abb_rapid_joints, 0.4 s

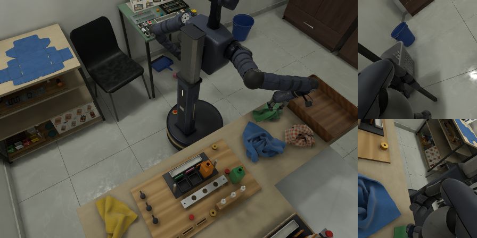R joints 59 141 -75 109 120 -113 -166, 31 -559 1021, 0 0 -100, -71 70 0, 20, tips 14 29 124, 23 65 125, 6 64 125, -10 40 66, -21 39 60. L joints -37 53 -32 103 124 37 -67, 244 352 561, 17 3 -99, -98 -14 -17, 24, tips 15 -19 124, 15 -74 125, 6 -44 74, -10 -40 66, -22 -39 60. Torso joints 648. Base. Camera -879 -790 2056, 36 42 -83, 77 -64 1
T_ROB_R: MoveAbsJ [58.7,140.9,-75.4,108.9,119.9,-112.7,-165.8], vmax, fine, tool0;
T_ROB_R: g_MoveTo 19.8;
T_ROB_R: Set_thumb [14.5,29.3,124.1];
T_ROB_R: Set_index [23.4,64.6,125.4];
T_ROB_R: Set_middle [5.8,63.8,124.9];
T_ROB_R: Set_ring [-9.8,40.5,66.0];
T_ROB_R: Set_little [-21.5,38.8,59.8];
T_ROB_L: MoveAbsJ [-36.8,53.2,-32.1,102.6,124.0,37.0,-66.8], vmax, fine, tool0;
T_ROB_L: g_MoveTo 24.3;
T_ROB_L: Set_thumb [15.2,-19.4,124.4];
T_ROB_L: Set_index [14.9,-74.0,125.3];
T_ROB_L: Set_middle [6.4,-43.5,74.2];
T_ROB_L: Set_ring [-9.8,-40.0,66.2];
T_ROB_L: Set_little [-21.6,-39.3,59.8];
Set_torso [648.5];
Set_base [0.0,0.0,0.0];

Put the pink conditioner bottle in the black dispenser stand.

T_ROB_R: MoveAbsJ [58.8,141.1,-75.5,109.0,119.8,-112.7,-166.0], vmax, fine, tool0;
T_ROB_L: MoveAbsJ [-37.1,53.0,-31.9,102.4,123.0,36.6,-65.7], vmax, fine, tool0;
Set_base [93.6,-0.1,-0.1];
